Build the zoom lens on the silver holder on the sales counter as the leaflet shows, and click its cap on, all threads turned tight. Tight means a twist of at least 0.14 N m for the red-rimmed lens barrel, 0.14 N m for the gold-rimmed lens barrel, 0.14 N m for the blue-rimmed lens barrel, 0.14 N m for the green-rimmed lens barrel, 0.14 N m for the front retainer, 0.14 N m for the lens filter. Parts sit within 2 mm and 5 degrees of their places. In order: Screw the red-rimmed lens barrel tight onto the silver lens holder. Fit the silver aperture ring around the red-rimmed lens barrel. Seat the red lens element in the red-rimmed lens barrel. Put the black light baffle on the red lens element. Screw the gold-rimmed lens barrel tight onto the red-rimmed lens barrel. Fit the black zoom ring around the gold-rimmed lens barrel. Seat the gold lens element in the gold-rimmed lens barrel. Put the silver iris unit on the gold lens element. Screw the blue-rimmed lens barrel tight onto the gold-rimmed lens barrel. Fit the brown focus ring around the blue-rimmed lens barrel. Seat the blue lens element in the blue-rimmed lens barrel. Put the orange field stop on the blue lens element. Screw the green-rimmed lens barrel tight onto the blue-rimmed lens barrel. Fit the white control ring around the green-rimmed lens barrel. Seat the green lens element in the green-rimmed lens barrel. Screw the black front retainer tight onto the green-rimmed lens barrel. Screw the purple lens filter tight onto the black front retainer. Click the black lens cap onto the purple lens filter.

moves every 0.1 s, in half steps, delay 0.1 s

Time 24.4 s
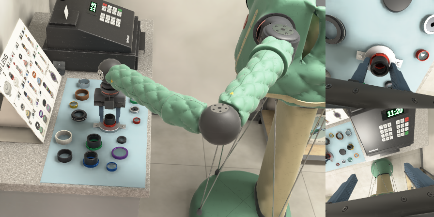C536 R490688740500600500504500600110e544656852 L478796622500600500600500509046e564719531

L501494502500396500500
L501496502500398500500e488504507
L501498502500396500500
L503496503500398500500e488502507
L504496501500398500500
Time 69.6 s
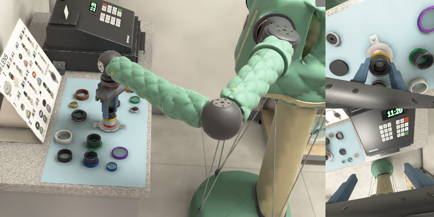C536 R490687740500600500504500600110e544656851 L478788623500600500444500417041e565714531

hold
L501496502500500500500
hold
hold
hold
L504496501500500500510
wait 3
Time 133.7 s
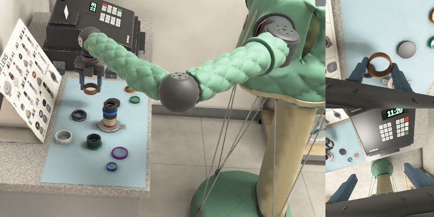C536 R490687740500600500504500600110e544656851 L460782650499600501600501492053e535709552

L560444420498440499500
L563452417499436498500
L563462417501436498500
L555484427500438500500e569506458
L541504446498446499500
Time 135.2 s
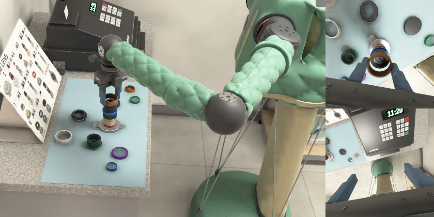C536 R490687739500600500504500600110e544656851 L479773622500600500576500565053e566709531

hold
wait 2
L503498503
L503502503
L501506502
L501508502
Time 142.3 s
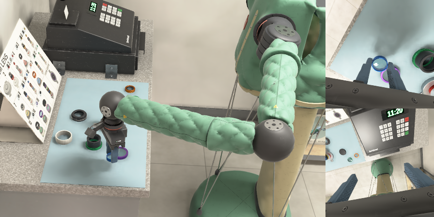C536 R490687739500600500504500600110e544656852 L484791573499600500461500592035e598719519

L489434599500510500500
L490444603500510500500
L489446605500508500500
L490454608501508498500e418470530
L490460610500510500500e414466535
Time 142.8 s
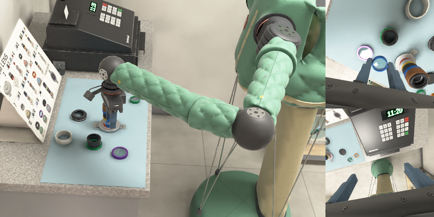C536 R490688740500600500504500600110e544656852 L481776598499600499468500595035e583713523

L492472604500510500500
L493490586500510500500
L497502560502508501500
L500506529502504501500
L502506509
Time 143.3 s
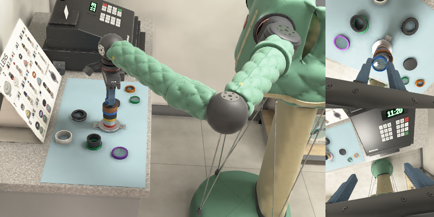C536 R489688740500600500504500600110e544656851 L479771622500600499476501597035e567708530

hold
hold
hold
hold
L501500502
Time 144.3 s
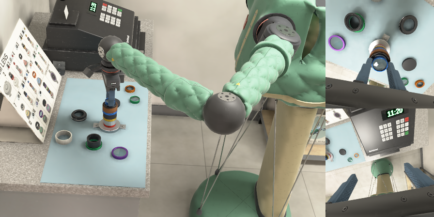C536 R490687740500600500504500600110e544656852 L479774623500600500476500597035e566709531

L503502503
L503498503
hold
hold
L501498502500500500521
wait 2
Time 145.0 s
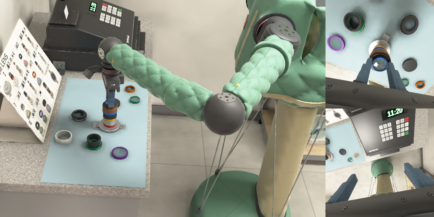C536 R490687740500600500504500600110e544656852 L479775623500600500476500597035e565709531

hold
hold
hold
L504492501
L504486501
L505470506500502500500
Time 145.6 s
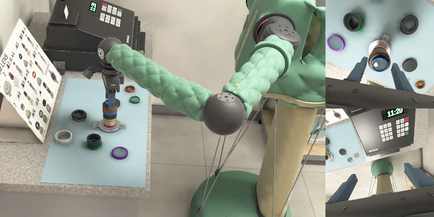C536 R490688740500600500504500600110e544656852 L478775623500600500476500597056e566709531

L506448514500504500500e484482510
L510440536500504500500e471474519
L518452566500506500500e456474527
L525474589498508499500
L527500598498510499500
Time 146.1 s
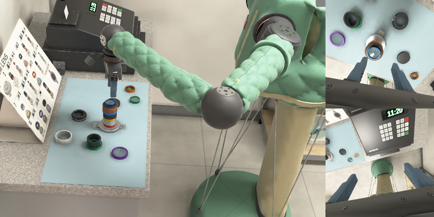C536 R490687740500600500504500600110e544656852 L480765630500600500480500598056e562704533

L527522598500508500500
L526536595502508501500e432500544
L525544589502506501500e431504550
L526548587500506500500e431506550
L526554587500508500500
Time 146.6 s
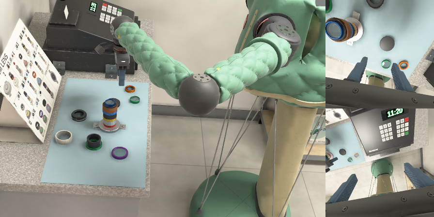C536 R489688740500600500504500600110e544656851 L487771654500600500487500599056e547703544

L524556587500508500500
L521560582500506500500
L522566580502506501500e433530563
L520562566502506501500e443528556
L517554549502506501500e458528544
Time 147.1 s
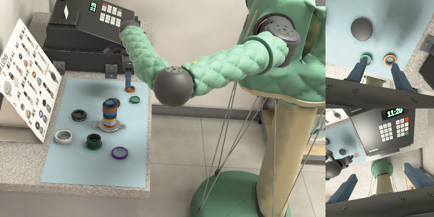C536 R490688740500600500504500600110e544656851 L493788676500600499493501600056e530708558

L512540529500504500500
L506524514500502500500
L501508504
hold
hold
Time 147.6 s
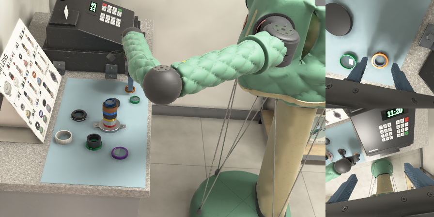C536 R490687740500600500504500600110e544656851 L495797683500600500496500600056e524712565

L502496501
hold
hold
hold
L502498499
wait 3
L501506502
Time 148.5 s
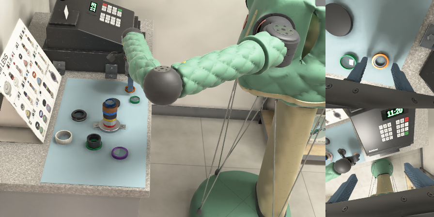C536 R490687740500600500504500600110e544656851 L495798683500600500496500600056e524712564

L501516502
L501518502
L504514501
L504508501
hold
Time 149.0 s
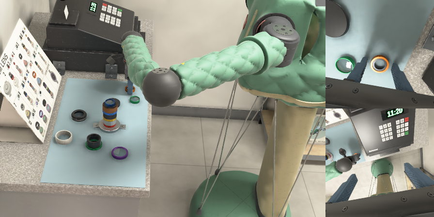C536 R490688740500600500504500600110e544656851 L495801683500600500496500600056e523714565

hold
hold
L502496501500502500482
hold
hold
hold
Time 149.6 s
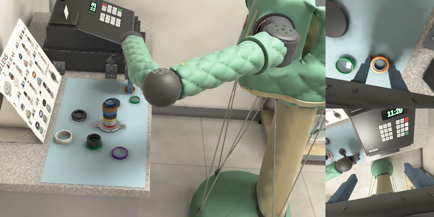C536 R490687740500600500504500600110e544656851 L495802683500600500497500600041e523714565

L502494501500498500500
L502488501
L500472492500492500500
L497450474500482500500
L490434451500474500500e537472461
L484428428499466502500e551470449
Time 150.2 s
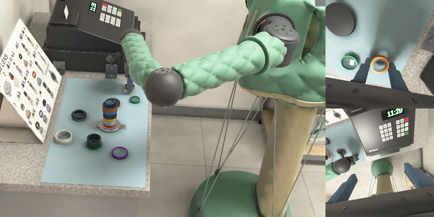C536 R490688740500600500504500600110e544656851 L494796681500600500490500600041e526712562

L480430413500464500500e562478441
L478438406500464500500e566482441
L476446401500464500500
L474446398498464499500
L474450398498462499500
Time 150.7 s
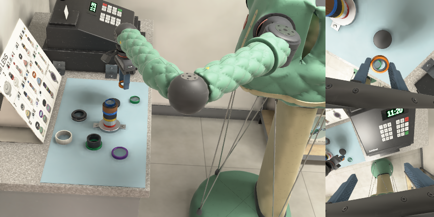C536 R490687740500600500504500600110e544656851 L488780658500600500460499592041e543706546

L476456399500462500500e560498460
L476462399500462500500e557498465
L478470401498462499500e549502471
L481484417498464501500
L486498443499470502500
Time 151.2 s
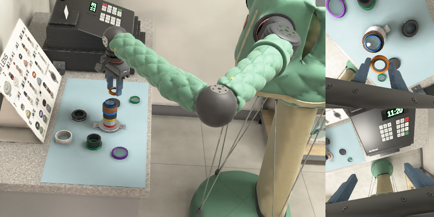C536 R490688740500600500504500600110e544656852 L481770631500600500431500572041e561706534

L493506469500478500500
L497506489498488499500
L500502500
L501500502
hold
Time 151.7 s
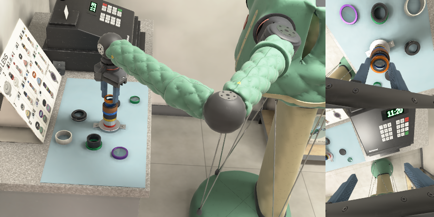C536 R489688740500600500504500600110e544656852 L478771622500600500420500559041e566707531

L504496501
hold
hold
hold
L503496505
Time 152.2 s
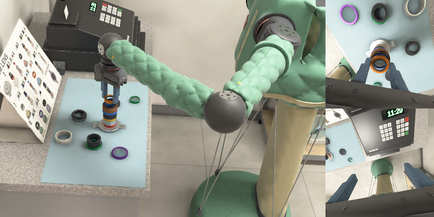C536 R490687739500600500504500600110e544656851 L478771622500600500420500560041e566708531

L503496505
hold
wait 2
L502500501
L502504501
L501508502
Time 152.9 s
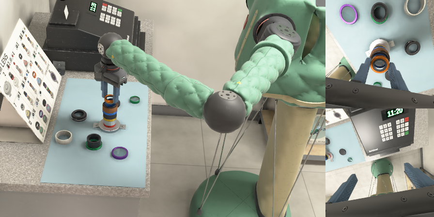C536 R490687740500600500504500600110e544656852 L478771623500600500420500560041e566708531

L503508503
L503506503
L502504501
L502502501
hold
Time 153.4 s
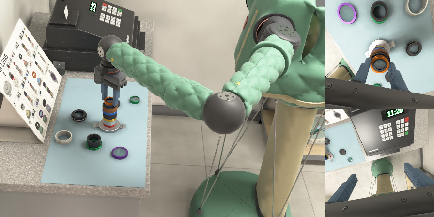C536 R490687740500600500504500600110e544656852 L478774623500600500420500560041e565708531

hold
L503498503500500500523
hold
hold
hold
L501494502
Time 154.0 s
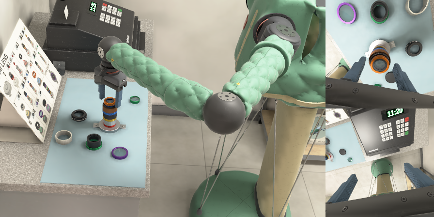C536 R490688740500600500504500600110e544656852 L478774623500600500420500560064e565709531

L501488502
L500474494500490500500
L495458482500472500500
L486466462500454500500e507492496
L477494439500440500500e512498493
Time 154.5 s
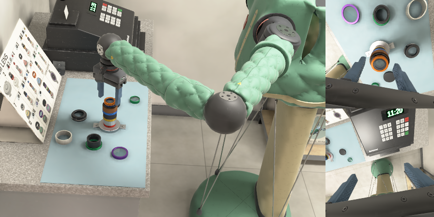C536 R490688740500600500504500600110e544656852 L478770621500600500415500552064e567708531

L471524424500432500500e510510495
L472544427500436500500e508520494
L474558434499442502500e503520497
L476566441499446502500e498518499
L483566453498454501500
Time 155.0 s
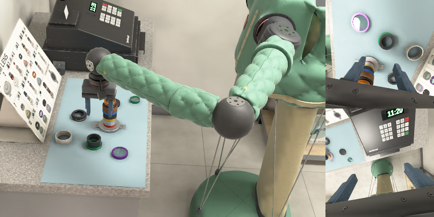C536 R490687739500600500504500600110e544656852 L470777603500600501400500499064e572710528

L490558470498462499500
L496540486500476500500
L499522496499488502500
L502508501
hold
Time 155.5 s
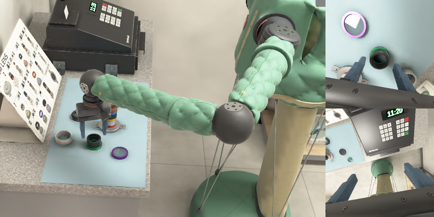C536 R490688740500600500504500600110e544656852 L467791595500600500405500470064e572714527

L503496503500500500500
hold
hold
L502514501
L502532501
L502536501
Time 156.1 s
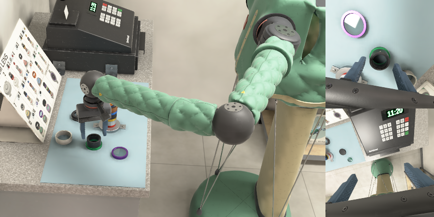C536 R490687740500600500504500600110e544656852 L467792595500600500405500469064e572715527

L501526502
L503514503
hold
hold
hold
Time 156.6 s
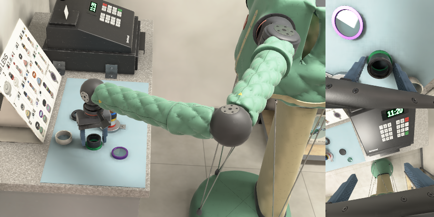C536 R490687740500600500504500600110e544656852 L467799595500600500405500469064e571716528

L502496501500500500482
hold
hold
hold
hold
hold
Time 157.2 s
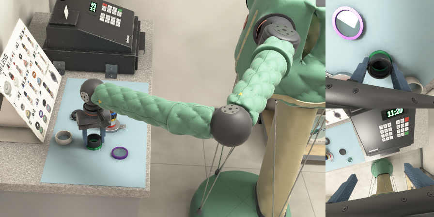C536 R490687740500600500504500600110e544656852 L467799595500600500405500469049e571716528

L501496502499500502496
L501490502
L503478503500500500500e485490508
L503452505
L506426508
L511404520
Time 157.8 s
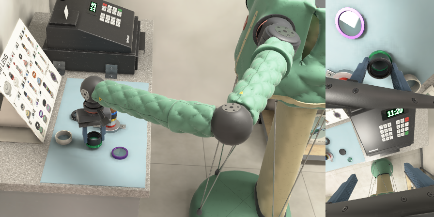C536 R490688740500600500504500600110e544657852 L467795595500600500405500469049e572715528

L515392532
L520394550e480470511
L528406565e475466513
L534426581
L539448591
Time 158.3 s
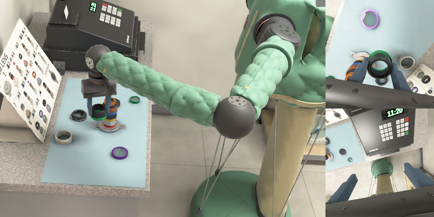C536 R490687740500600500504500600110e544656852 L471770605499600500405499469049e572708528

L534480581
L527506562
L517516534
L508512515
hold
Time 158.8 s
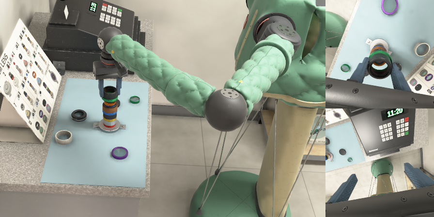C536 R490688740500600500504500600110e544656851 L478766622500600500405500469049e566706531

hold
L503496503
hold
hold
L502500501
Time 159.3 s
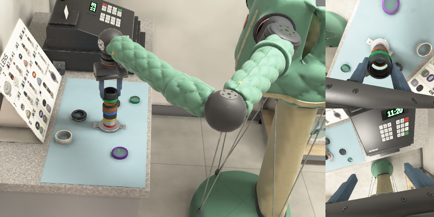C536 R490687740500600500504500600110e544656852 L479767623500600500405500469049e566707531

L502504501e490494505
L504506501e490496505
L503504503
L503506503
L501508502
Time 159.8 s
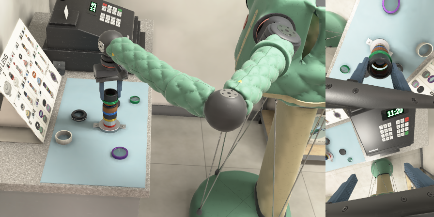C536 R490688740500600500504500600110e544656852 L479769623500600500405500469049e566706531

L502508501
L502506501
L503506503
L503506503
L503506503
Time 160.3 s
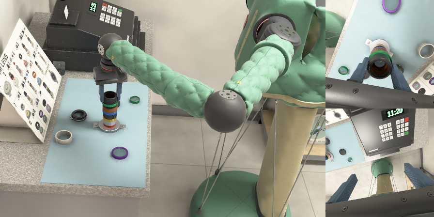C536 R490687740500600500504500600110e544656852 L478772622500600500405500469049e566707531

L502506501
hold
hold
hold
L501500502500544500500
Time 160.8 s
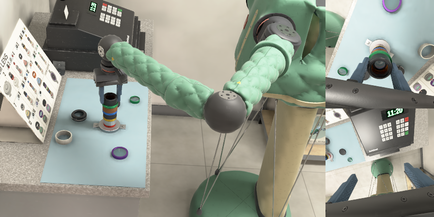C536 R490687740500600500504500600110e544656852 L479773622500600500405500469049e566708531

L501500502500590500500e485502508
L501500502500608500500
L501500502499612502500e488502507
L503500503499612502500
L501500502500614500500e488500507
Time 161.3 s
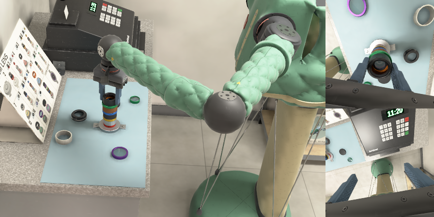C536 R490687740500600500504500600110e544656852 L478773622500600500412500548049e566708531

L501500502500610500500
L501500502500612500500
L503500503499612502500e490502505
L503500503499612502500
L501500502500610500500
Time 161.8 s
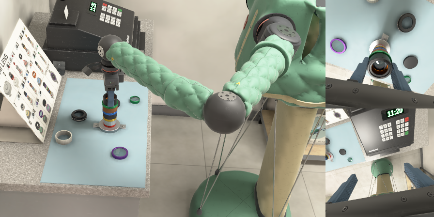C536 R490688740500600500504500600110e544656851 L478773623500600500493500600049e565708531

L501500502500612500500e485504508
L503500503500612500500
L503500503500610500500
L503500503500610500500e488504507
L503500503500610500500
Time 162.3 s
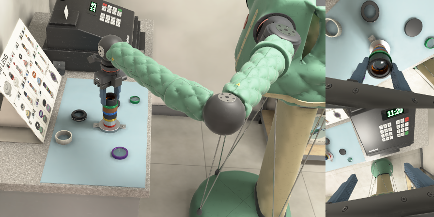C536 R490688740500600500504500600110e544656852 L478773623500600500580500559049e565709531

L503500503500612500500e488502507
L503500503500612500500
L503500503500612500500e488500507
L503500503500612500500
L503498503500610500500
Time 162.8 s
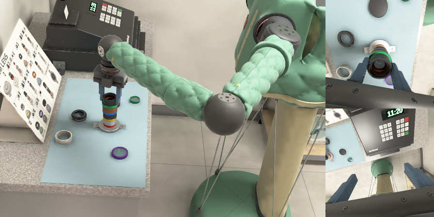C536 R490687740500600500504500600110e544656852 L479773623500600500593500463049e566709531

L503498503500610500500e488502507
L503498503500610500500
L503498503500610500500
L503498503500610500500e491504503
L503498503500610500500
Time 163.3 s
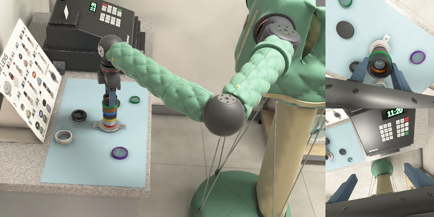C536 R490687740500600500504500600110e544656852 L479773623500600500519500402049e566710531

L501498502500610500500e488498507
L501498502500604500500
L503498503500566500500
hold
hold
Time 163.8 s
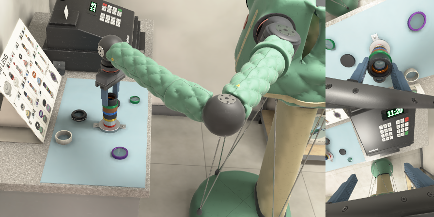C536 R490687740500600500504500600110e544656852 L479773623500600500443500418049e565710531

L503498503500500500500
hold
L503496503
hold
hold
hold
L503496503500500500500
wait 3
L503496503500500500510
hold
hold
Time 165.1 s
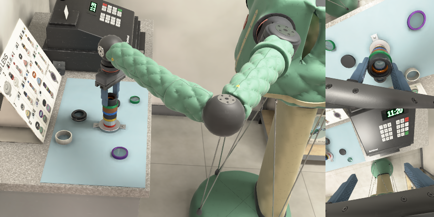C536 R490687740500600500504500600110e544656852 L479773623500600500442500418053e566710531

hold
hold
L502498501500472500500
L502498501499432502500
L501498502499406502500e488500507
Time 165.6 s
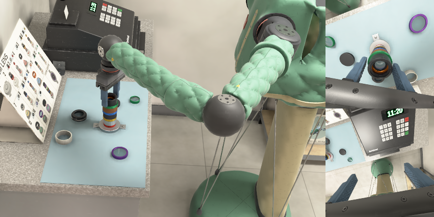C536 R490687740500600500504500600110e544656852 L479773623500600500454500411059e566710531

L501498502500396500500
L501496502500398500500
L503496503500398500500e488498507
L503496503500396500500
L502496501500400500500
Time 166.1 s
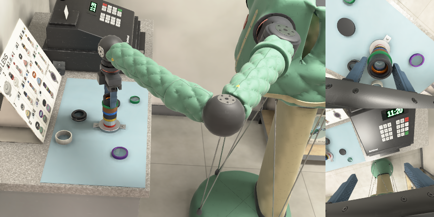C536 R490687740500600500504500600110e544656852 L479774623500600500544500410059e566710531

L502498501500398500500e490496505
L503496503500396500500
L503494503500398500500
L503496503500398500500e488498507
L502498501500396500500
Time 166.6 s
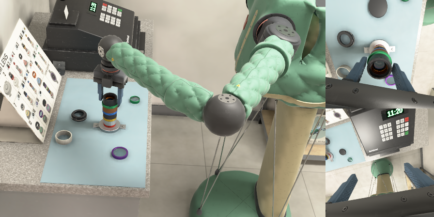C536 R490687740500600500504500600110e544656852 L479773623500600500598500482059e566710531

L501496502500396500500
L502496501500396500500e488500507
L501496502500398500500
L503496503500396500500
L503498503500398500500e488498507
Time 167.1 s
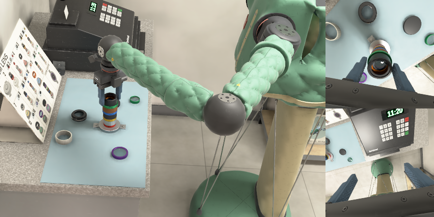C536 R490687740500600500504500600110e544656852 L478773623500600500573500569059e566709531

L502496501500396500500
L501494502500396500500
L504496501500422500500
L503496503500462500500
hold
